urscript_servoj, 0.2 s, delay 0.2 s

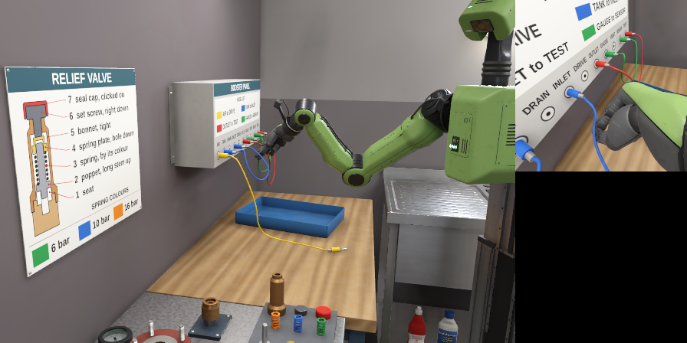R joints 33 35 111 -112 106, 568 -428 323, 67 1 -74, -16 -97 -16, 0, tips 10 42 123, 20 45 124, 6 45 63, -10 43 56. Torso joints 796. Base. Camera 856 1025 599, -19 -96 -22, -98 19 1
servoj([0.5801, 0.6189, 1.9358, -1.9491, 1.8453])
rq_move(255)
set_thumb([0.010, 0.042, 0.123])
set_index([0.020, 0.045, 0.124])
set_middle([0.006, 0.045, 0.063])
set_ring([-0.010, 0.043, 0.056])
set_torso([0.796])
set_base([0.000, 0.000, 0.0000])

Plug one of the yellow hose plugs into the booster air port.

servoj([0.5695, 0.6191, 1.9344, -1.9381, 1.8515])
set_thumb([0.016, 0.054, 0.120])
set_index([0.020, 0.034, 0.119])
set_torso([0.837])
